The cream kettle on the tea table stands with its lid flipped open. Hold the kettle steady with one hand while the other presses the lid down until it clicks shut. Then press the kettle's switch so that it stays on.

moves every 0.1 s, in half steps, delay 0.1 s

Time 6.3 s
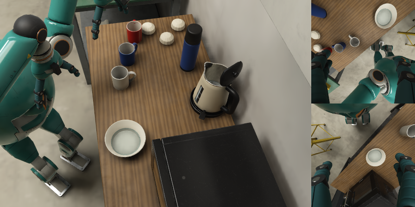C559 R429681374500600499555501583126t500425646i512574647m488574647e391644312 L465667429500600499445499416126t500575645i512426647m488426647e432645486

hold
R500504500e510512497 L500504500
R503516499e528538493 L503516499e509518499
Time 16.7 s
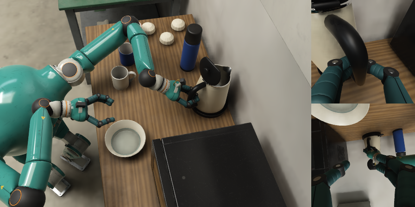C559 R461733384590539521481491598054t500464645i512535647m488535647e413711297 L546754407586550487485500401000t500499641i512498644m488495644e475726486

R502500501 L497498503t500502500i500498500m500498500
R504502501 Lt500503500i500497500m500497500
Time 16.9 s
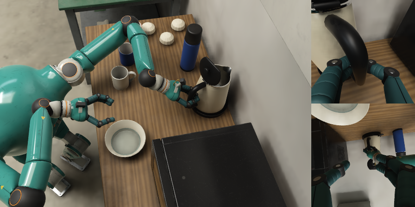C559 R461733384590538521481491598054t500464645i512535647m488535647e413712297 L546754407586550487485500401000t500501642i512496645m488494645e475726487

R506502502 L499500504t500504500i500496500m500496500
R506502502 Lt500516502i500486501m500486501
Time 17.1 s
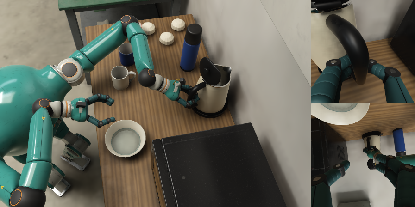C559 R462733384590538521481491598054t500464645i512535647m488535647e413712297 L546754407586550487485500401000t500502642i512495644m488492645e475726487

R506500502 L499498504t500523503i500481502m500476501
R506500502499498497500 L499498504t500528503i500476502m500477501
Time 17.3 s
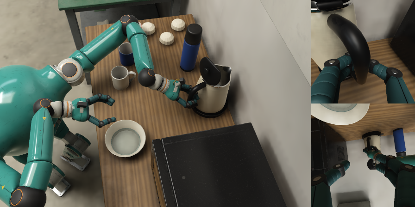C559 R462733385590538521481491598054t500464645i512535647m488535647e413712297 L546754408586550487485500401000t500505642i512493645m488490645e474726487

R508502503 Lt500519502m500486501
R509504503 L499500502i500489500
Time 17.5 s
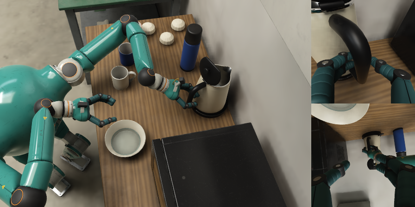C559 R463733385590537521481491598054t500464645i512535647m488535647e414712297 L546754408586550488486500401033t500525645i512477646m488472646e474725487

R511504504
R513504505501498498500 L499500504
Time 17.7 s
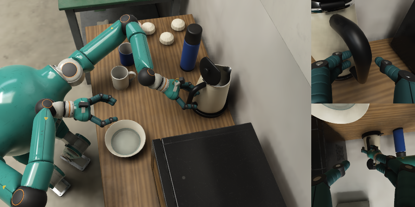C559 R464734385590537521481491598054t500464645i512535647m488535647e414713297 L545754408586550488486500401050t500534646i512468647m488466647e474725488

R518504504 L492498504
R520506505499498497500 L483496505
